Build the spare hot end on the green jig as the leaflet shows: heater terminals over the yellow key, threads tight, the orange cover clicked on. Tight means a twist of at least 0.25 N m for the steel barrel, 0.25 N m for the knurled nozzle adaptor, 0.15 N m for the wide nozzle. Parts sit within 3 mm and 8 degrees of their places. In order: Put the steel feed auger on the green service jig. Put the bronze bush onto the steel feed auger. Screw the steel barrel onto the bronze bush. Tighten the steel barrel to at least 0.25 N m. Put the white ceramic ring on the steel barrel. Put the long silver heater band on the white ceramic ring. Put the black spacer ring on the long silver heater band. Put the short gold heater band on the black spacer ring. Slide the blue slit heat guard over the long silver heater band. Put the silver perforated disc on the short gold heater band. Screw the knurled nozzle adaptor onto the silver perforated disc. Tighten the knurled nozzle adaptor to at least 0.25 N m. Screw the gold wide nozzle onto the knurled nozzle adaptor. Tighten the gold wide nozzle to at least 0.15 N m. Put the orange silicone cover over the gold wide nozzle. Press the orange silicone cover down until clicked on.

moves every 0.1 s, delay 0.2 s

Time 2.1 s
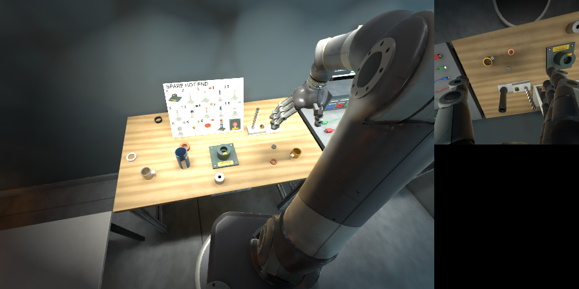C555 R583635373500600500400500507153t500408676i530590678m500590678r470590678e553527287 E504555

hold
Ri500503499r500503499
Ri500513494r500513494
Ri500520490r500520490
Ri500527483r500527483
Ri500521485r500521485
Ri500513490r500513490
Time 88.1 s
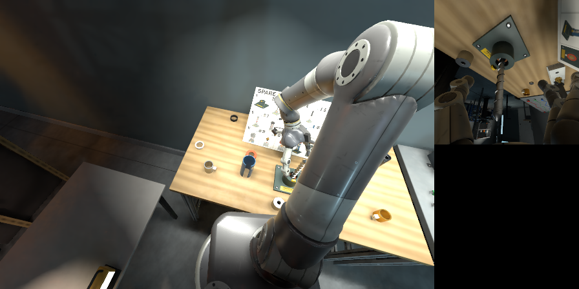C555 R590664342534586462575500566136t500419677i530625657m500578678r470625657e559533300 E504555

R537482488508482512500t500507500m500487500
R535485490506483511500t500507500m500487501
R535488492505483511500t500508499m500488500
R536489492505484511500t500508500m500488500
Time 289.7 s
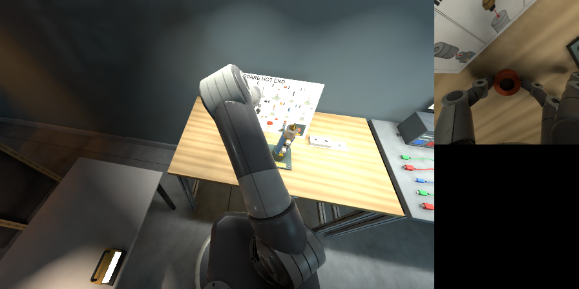C555 R537696403500600500556500417056t500461676i530624658m500539678r470624658e507566331 E504555

Rt500502499i500497502m500495499r500497502
Ri500497503r500497503
Ri500498502r500498502
Ri500495503r500496503
Ri500498502r500498501
hold
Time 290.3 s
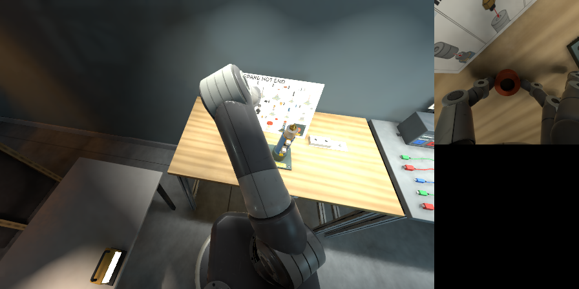C555 R537697403500600500556500417051t500463676i530621660m500538678r470621660e507566331 E504555

R500498500
R500494500
R500489500
R500485499
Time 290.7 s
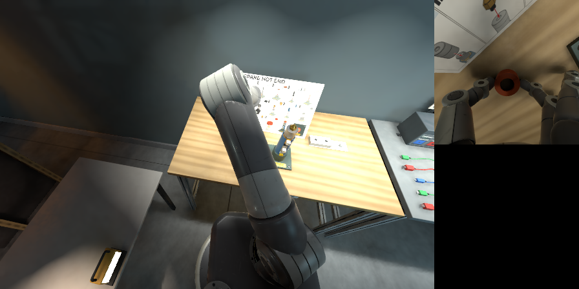C555 R537696402500600500556500417050t500464676i530618663m500537678r470614666e507566331 E504555

R501477495
R501465489
R501457482
R502454476
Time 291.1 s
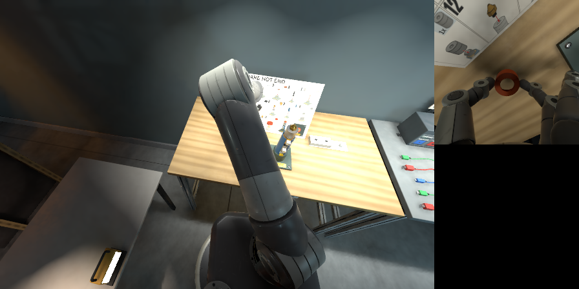C555 R537687401500600501556501417050t500464676i530618663m500536678r470614666e507562327 E504555

R504455472
R507456469
R511457468
R515458469t500502500
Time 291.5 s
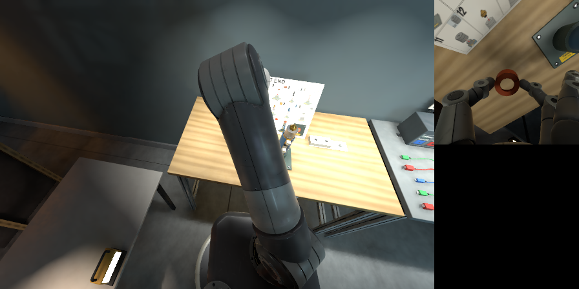C555 R538667390499600501556502417050t500464676i530618663m500536678r470614666e509547313 E504555

R519459471
R523460473498501499500
R528461476
R533462480m500497500
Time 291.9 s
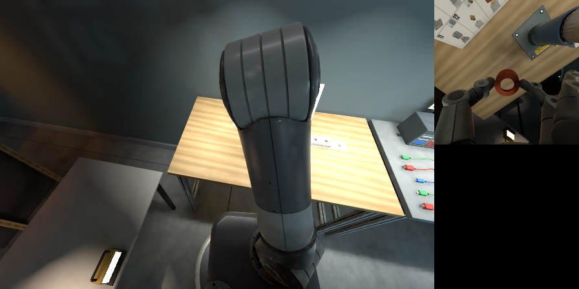C555 R545648377499600502556502417049t500464676i530618663m500536678r470614666e517533295 E504555

R539466485
R544470491
R547476498
R548485505
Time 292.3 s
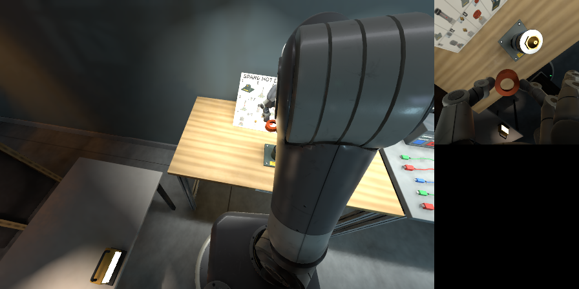C555 R561632369500600501555501417049t500464676i530618663m500536678r470614666e529526283 E504555

R541495508
R527505507
R514509504
R505507502
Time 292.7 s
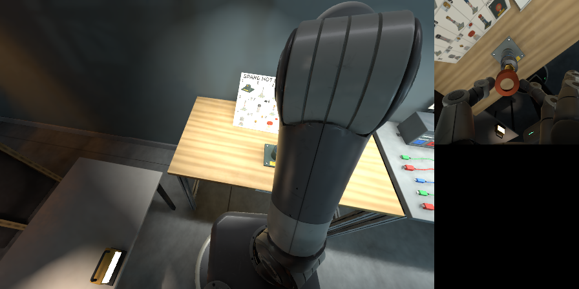C555 R578627370500600500555500417048t500464676i530618663m500536678r470614666e531528288 E504555

R501503500
R500501500
R500500500
hold
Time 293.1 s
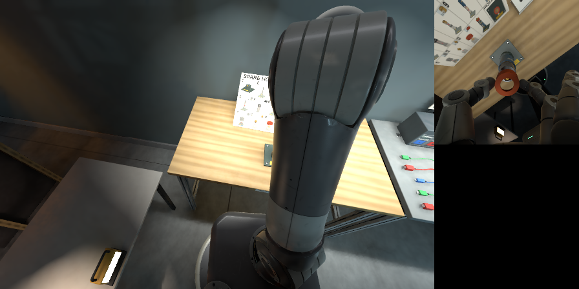C555 R582630371500600500555500417048t500464676i530618663m500536678r470614666e531529293 E504555

hold
R501504500501500499500
R502509500501500498500
R501511500
R500512500
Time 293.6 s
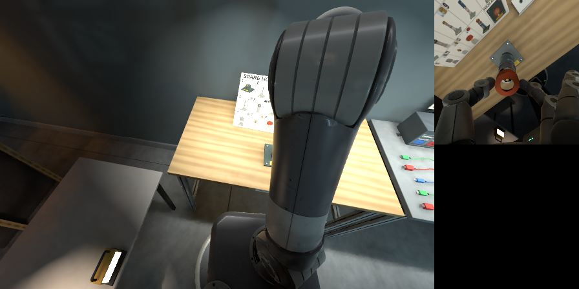C555 R582631371501600501555500417048t500464676i530618663m500536678r470614666e531529293 E504555

R500511500
R500509500
R500507499
R500506500
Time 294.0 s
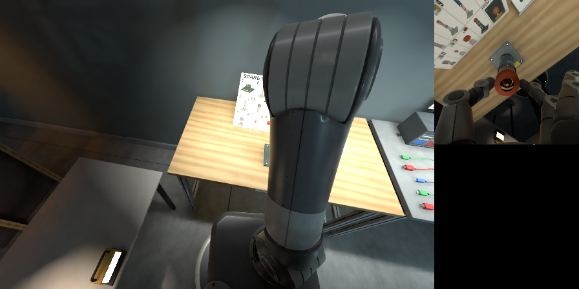C555 R582636371502600501555500417049t500464676i530618663m500536678r470614666e530530295 E504555

R500505500
R500506500
R500506500
R500506500
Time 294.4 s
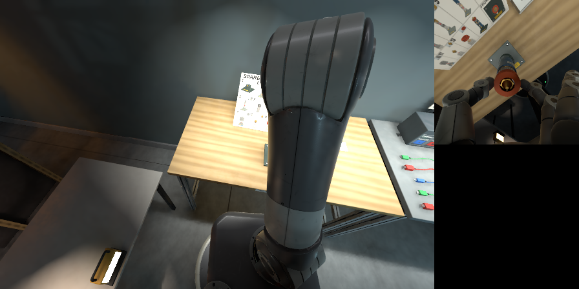C555 R583639371502600501555500417051t500463676i530618663m500537678r470614666e530531296 E504555

hold
hold
hold
R500502500t500502500m500497500r500503498
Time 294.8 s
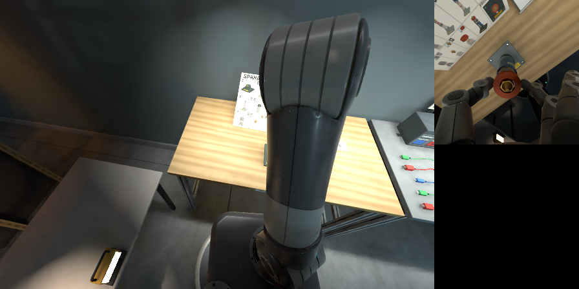C555 R582641371502600501555500417052t500463676i530618663m500538678r470614666e529531297 E504555

Rt500501500i500501500m500499500r500501500
Rt500498500m500501500
Rt500497500m500503500
Rt500496500m500504500r500498502
Rt500493500i500502499m500505500r500502499
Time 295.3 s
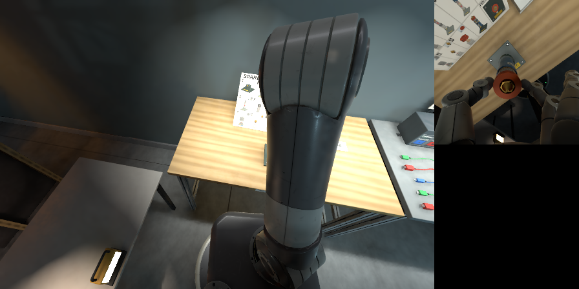C555 R582641371502600501555500417055t500461676i530618663m500540678r470614666e529531297 E504555

Ri500504497m500503500r500507495
Ri500504497m500501500r500509493
Ri500503497
Ri500503497r500505496
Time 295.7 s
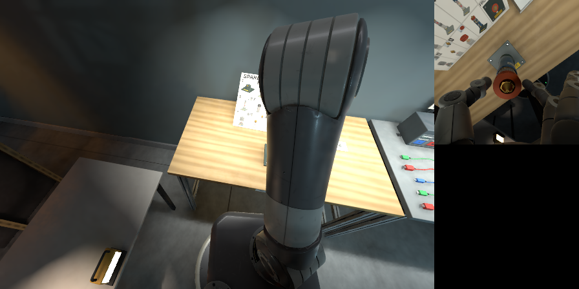C555 R582641371502600501555500417065t500456676i530621660m500544678r470618663e529531297 E504555

Ri500504497
Ri500505496r500503497
Ri500503497
hold
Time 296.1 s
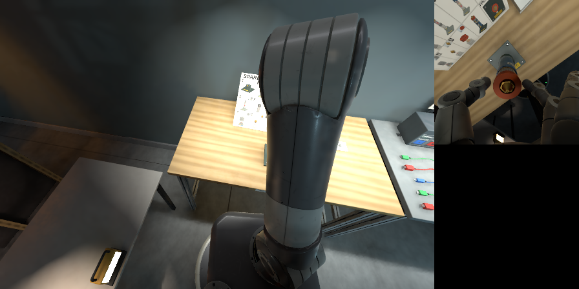C555 R582641371502600501555500417066t500454676i530622660m500544678r470623659e529531297 E504555

Ri500501499
R500498499500500501500i500503497
R500495499
R500494499500500501500
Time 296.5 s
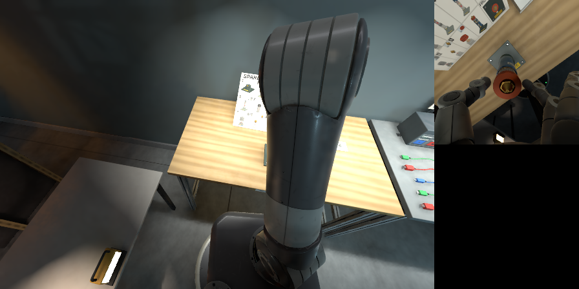C555 R582641371502600501555500417066t500454676i530622659m500544678r470624657e529531297 E504555

hold
hold
hold
Rt500505500i500502498m500495500
hold
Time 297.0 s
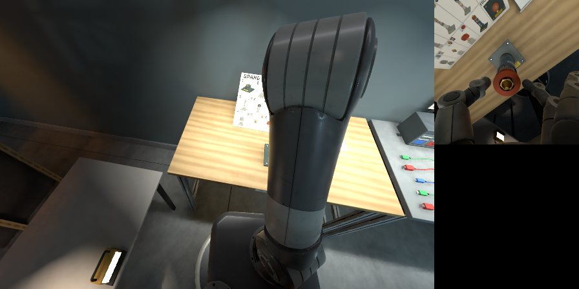C555 R582639371500600501555500417066t500454676i530622659m500544678r470624657e530531296 E504555

Rt500505500m500494500
Rt500505500i500503497m500494500
Rt500505500m500494500
Rt500506500m500499500
Rt500502500i500503497m500496499r500499501
Rt500501499i500501499r500496504
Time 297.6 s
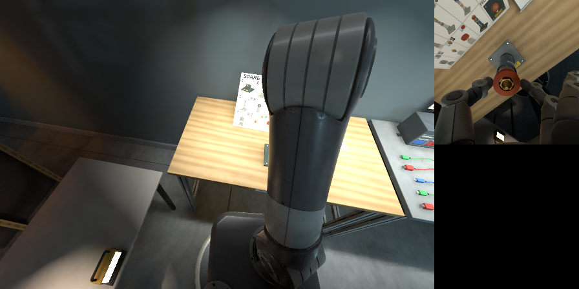C555 R582639371500600501555500417054t500461676i530621660m500537679r470624657e530531296 E504555

Rr500494505
Ri500500499r500495504
hold
Rt500502500i500502499r500497502
hold
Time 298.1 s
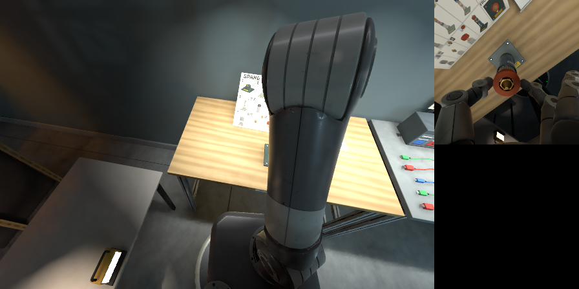C555 R582639371500600501555500417054t500461676i530618663m500537678r470619662e530531296 E504555

R500499500
R500497500501500498500i500500499r500499501
R499496500503500496500i500498502
R498496499504500494500i500497502
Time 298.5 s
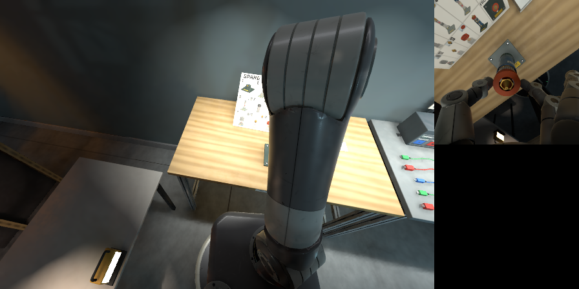C555 R582639371500600501555500417054t500460676i530619662m500537678r470616664e530531296 E504555

R498497499504500493500
R499499500503500494500
R500502500502500496500
R500505499
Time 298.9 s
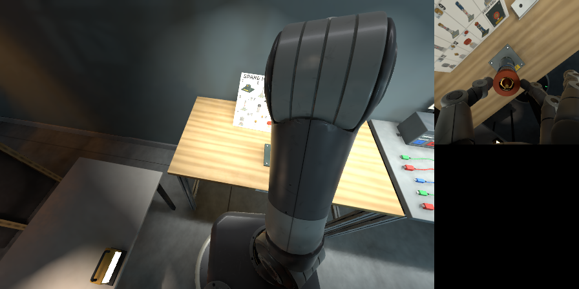C555 R582638371509599506555500417054t500461676i530616664m500537678r470616664e529529290 E504555

R500507499
R500507500
R500505501
hold
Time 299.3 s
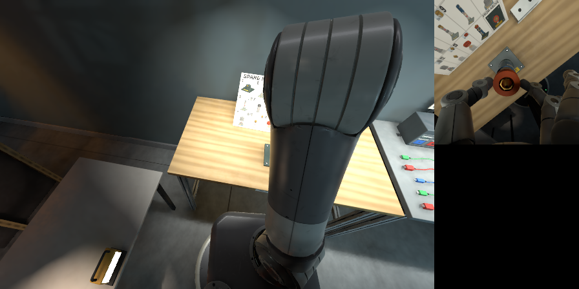C555 R582640371512599508555500417054t500460676i530616664m500537678r470616664e528528289 E504555

hold
hold
Rt500507499m500489498
Rt500514497i500496503m500478494r500496503
R500502500t500522494i500493505m500467489r500493505
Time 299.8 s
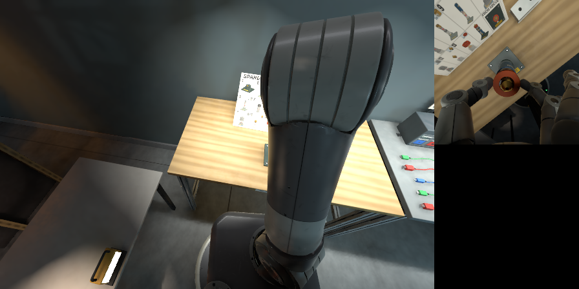C555 R582641371512599508555500417053t500461676i530616664m500537678r470616664e528529290 E504555

R500505500i500492505m500467489r500492505
R500506500t500522494i500492505m500466489r500492505
R500506500i500492505r500492505
R500509499i500492505r500492505
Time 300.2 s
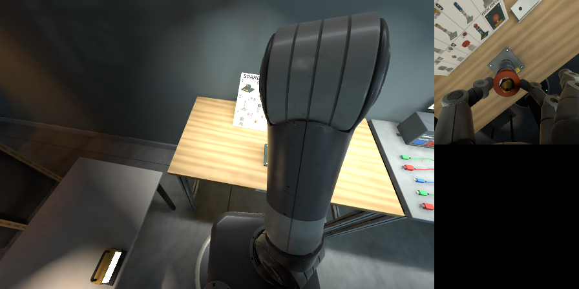C555 R582642371512599508556500417050t500463675i530608669m500536678r470608669e528529290 E504555

R500510499i500491504r500494503
R500510500
Ri500495502r500497501
Rr500496501
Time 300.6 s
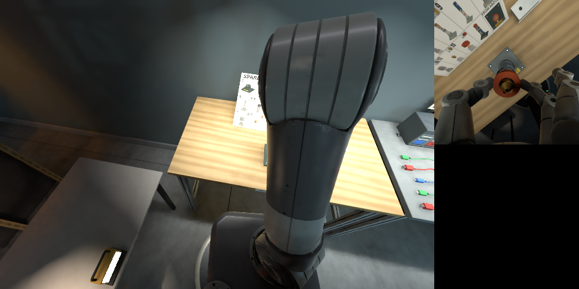C555 R582643371512599508555500417050t500463675i530598675m500536677r470599674e528529291 E504555

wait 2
R500505500
R500502500
R500500500
R500499500
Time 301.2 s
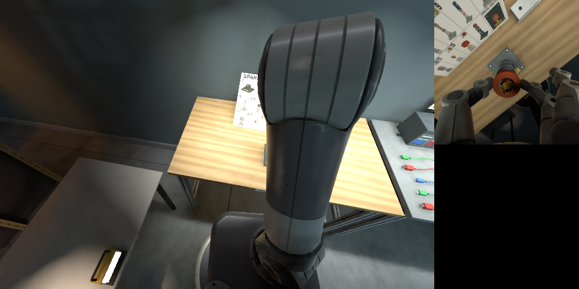C555 R582643371512599508555500417050t500463675i530595676m500536678r470595676e527529291 E504555

R500499500
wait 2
Rt500511498m500482496
Rt500501500m500499500
Rt500499500m500501500
Rt500498500m500502500
Rt500496500m500503500
Rt500492500i500509496m500507500r500509496
Ri500519490r500516492
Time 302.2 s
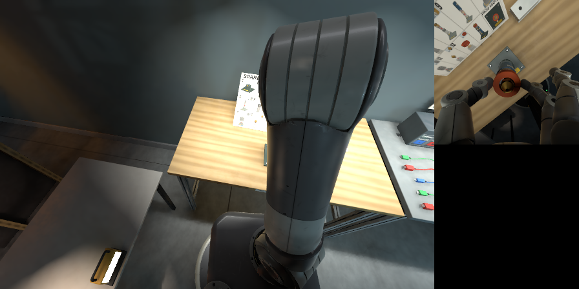C555 R582642371512599508555500417055t500460676i530595676m500539678r470595676e528529291 E504555

Ri500520488r500517490
Ri500516489r500516489
Ri500512491r500514490
R500496500i500508493
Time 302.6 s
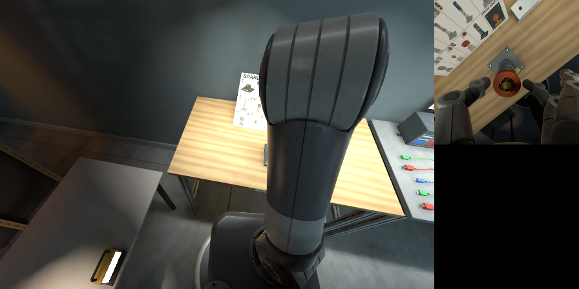C555 R582642371512599508555500417068t500454676i530613666m500545678r470611667e528529290 E504555

R500490500i500505496r500506495
R500483499i500502498
R500479499i500504496
R500473500i500503497r500503497
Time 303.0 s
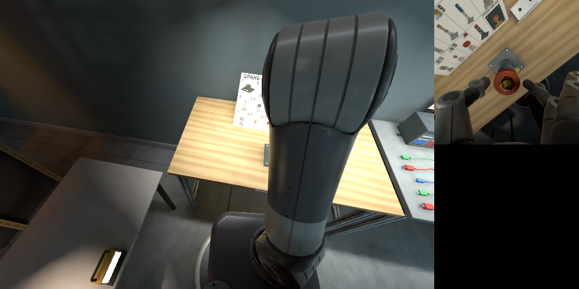C555 R582640371512599508555500417069t500453676i530621660m500545678r470623658e528528289 E504555

R500465501i500503497
R500461500i500504496e508495484
R500465499e507496486
R500474500
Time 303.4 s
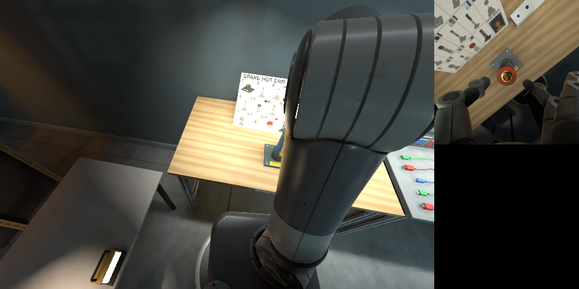C555 R582625371512599508556500417069t500453676i530622660m500545678r470622659e532526282 E504555

R500484500i500503497
R500492500
R500497500
Ri500503497
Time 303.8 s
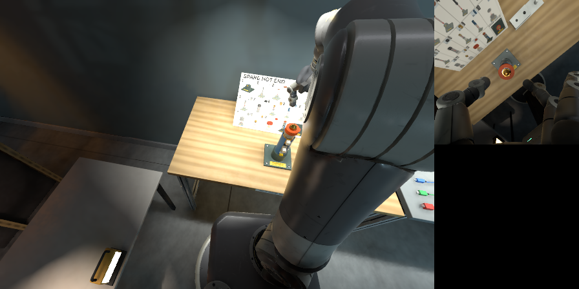C555 R582615371512599508556500417069t500453676i530622660m500545678r470622659e535524277 E504555

hold
hold
Ri500503497
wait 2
Ri500503497
hold
Ri500503497
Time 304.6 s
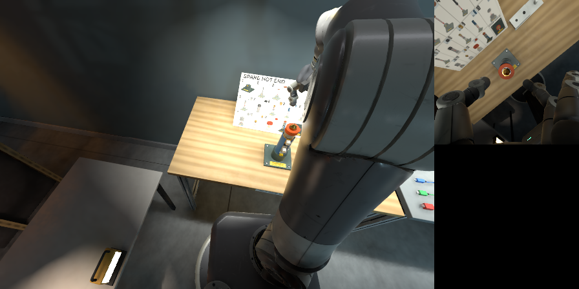C555 R582615371512599508555500417069t500453676i530619662m500545678r470622659e535524277 E504555

Ri500503497
Ri500503497
Ri500503497
Ri500505496
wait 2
Ri500505495
